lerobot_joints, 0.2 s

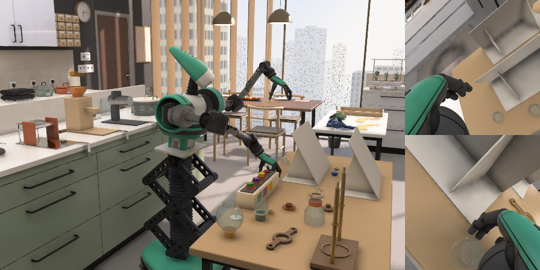R joints 97 20 -114 104 -137 58 -93, 484 41 808, 0 -1 -100, 95 30 -1, 64, tips 15 7 124, 24 86 125, 6 86 125, -10 40 66, -22 39 59. L joints 39 77 17 106 80 -104 12, 415 456 1175, 0 0 -100, -100 0 0, 96, tips 15 12 123, 21 -106 124, 4 -106 125, -13 -107 122, -28 -104 102. Torso joints 235. Base. Camera 1040 -1907 1470, -43 88 -21, 90 44 0
{"right_j1.pos": 97.2, "right_j2.pos": 20.5, "right_j3.pos": -114.1, "right_j4.pos": 103.5, "right_j5.pos": -137.1, "right_j6.pos": 58.2, "right_j7.pos": -93.5, "right_grip.pos": 67, "right_thumb_x.pos": 14.8, "right_thumb_y.pos": 7.3, "right_thumb_z.pos": 124.3, "right_index_x.pos": 24.0, "right_index_y.pos": 86.3, "right_index_z.pos": 125.2, "right_middle_x.pos": 6.4, "right_middle_y.pos": 86.5, "right_middle_z.pos": 125.2, "right_ring_x.pos": -10.0, "right_ring_y.pos": 40.1, "right_ring_z.pos": 66.3, "right_little_x.pos": -21.6, "right_little_y.pos": 38.9, "right_little_z.pos": 59.4, "left_j1.pos": 38.9, "left_j2.pos": 77.2, "left_j3.pos": 17.4, "left_j4.pos": 105.7, "left_j5.pos": 80.4, "left_j6.pos": -104.3, "left_j7.pos": 11.9, "left_grip.pos": 100, "left_thumb_x.pos": 15.0, "left_thumb_y.pos": 12.0, "left_thumb_z.pos": 123.1, "left_index_x.pos": 21.1, "left_index_y.pos": -105.7, "left_index_z.pos": 124.2, "left_middle_x.pos": 4.0, "left_middle_y.pos": -106.2, "left_middle_z.pos": 125.3, "left_ring_x.pos": -12.6, "left_ring_y.pos": -106.9, "left_ring_z.pos": 121.5, "left_little_x.pos": -28.1, "left_little_y.pos": -104.4, "left_little_z.pos": 102.2, "t1.pos": 234.9, "forward.pos": 0.0, "left.pos": 0.0, "turn_left.pos": 0.0}

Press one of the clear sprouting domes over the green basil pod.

{"right_j1.pos": 97.3, "right_j2.pos": 20.5, "right_j3.pos": -114.1, "right_j4.pos": 103.5, "right_j5.pos": -137.0, "right_j6.pos": 58.2, "right_j7.pos": -93.5, "right_grip.pos": 58, "right_thumb_x.pos": 14.8, "right_thumb_y.pos": 12.3, "right_thumb_z.pos": 124.3, "right_index_x.pos": 24.0, "right_index_y.pos": 81.3, "right_index_z.pos": 125.2, "right_middle_x.pos": 6.4, "right_middle_y.pos": 81.5, "right_middle_z.pos": 125.2, "right_ring_x.pos": -10.1, "right_ring_y.pos": 40.4, "right_ring_z.pos": 65.9, "right_little_x.pos": -21.4, "right_little_y.pos": 38.8, "right_little_z.pos": 59.5, "left_j1.pos": 38.9, "left_j2.pos": 77.2, "left_j3.pos": 17.3, "left_j4.pos": 105.7, "left_j5.pos": 80.4, "left_j6.pos": -104.3, "left_j7.pos": 11.9, "left_grip.pos": 100, "left_thumb_x.pos": 15.0, "left_thumb_y.pos": 12.0, "left_thumb_z.pos": 123.1, "left_index_x.pos": 21.1, "left_index_y.pos": -105.6, "left_index_z.pos": 124.2, "left_middle_x.pos": 4.0, "left_middle_y.pos": -106.2, "left_middle_z.pos": 125.3, "left_ring_x.pos": -12.6, "left_ring_y.pos": -106.9, "left_ring_z.pos": 121.5, "left_little_x.pos": -28.1, "left_little_y.pos": -104.4, "left_little_z.pos": 102.2, "t1.pos": 234.9, "forward.pos": 0.0, "left.pos": 0.2, "turn_left.pos": 0.0}
